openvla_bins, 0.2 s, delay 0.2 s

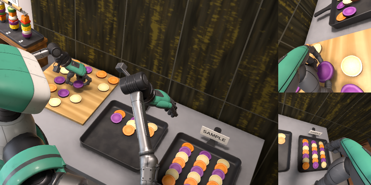R 46 75 1216, -11 72 68, 85 -30 44, 96, tips 15 -12 123, 21 106 124, 4 106 125, -13 107 122, -28 104 102. L -289 -34 1780, -11 71 69, -99 -4 -11, 31, tips 16 -15 110, 16 -77 111, 6 -45 63, -10 -42 56, -22 -42 51. Base. Camera 1278, 10 -72 -68

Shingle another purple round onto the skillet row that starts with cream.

128 128 128 128 128 128 255 128 128 128 128 128 128 128 128 128 128 128 128 128 128 128 156 146 113 132 130 128 42 128 128 128 128 128 128 128 128 128 128 128 128 128 128 128 128 128 128
